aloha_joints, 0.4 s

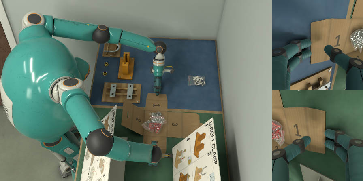R joints 92 117 -128 108 -36 34 -94, 293 -481 25, 28 41 -87, -47 -73 -49, 26, tips 0 -22 145, 12 21 147, -12 21 147. L joints 93 -3 -72 20 -68 76 -89, 499 -169 24, -27 -43 -86, -47 -73 51, 24, tips 0 22 146, 12 -20 147, -12 -20 147. Torso joints 472. Base. Camera -184 -1197 1557, 30 55 -78, 88 -48 0
[1.616, -0.047, -1.258, 0.353, -1.188, 1.322, -1.550, 0.19, 0.000, 0.022, 0.146, 0.012, -0.020, 0.147, -0.012, -0.020, 0.147, 1.605, 2.041, -2.241, 1.891, -0.631, 0.587, -1.639, 0.20, 0.000, -0.022, 0.145, 0.012, 0.021, 0.147, -0.012, 0.021, 0.147, 0.472, 0.000, 0.000, 0.000]

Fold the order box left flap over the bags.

[1.619, -0.063, -1.259, 0.352, -1.189, 1.314, -1.536, 0.20, 0.000, 0.022, 0.145, 0.012, -0.020, 0.147, -0.012, -0.021, 0.146, 1.601, 2.025, -2.228, 1.907, -0.647, 0.568, -1.603, 0.21, 0.000, -0.022, 0.145, 0.012, 0.021, 0.147, -0.012, 0.023, 0.147, 0.472, 0.000, 0.000, 0.000]
